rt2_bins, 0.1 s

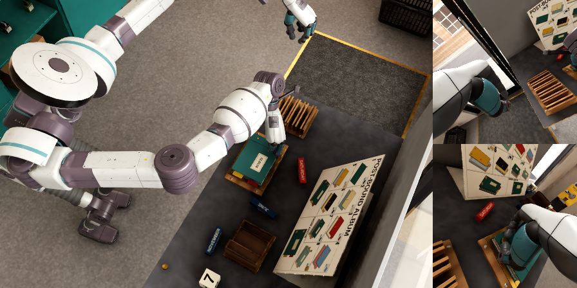R 821 142 908, 0 0 -100, 33 -95 0, 4, tips 25 41 133, 27 74 136, 9 56 79. L 819 476 1123, -1 -1 -100, -97 26 0, 2, tips 21 -41 153, 24 -74 155, 9 -54 92. Base. Camera 845 -683 2372, -14 47 -87, 97 25 -1

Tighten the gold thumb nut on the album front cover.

0 129 128 128 128 129 167 240 128 127 128 128 130 128 128 128 128 128 128 128 128 128 128 250 128 128 128 128 128 128 128 128 128 128 128 128
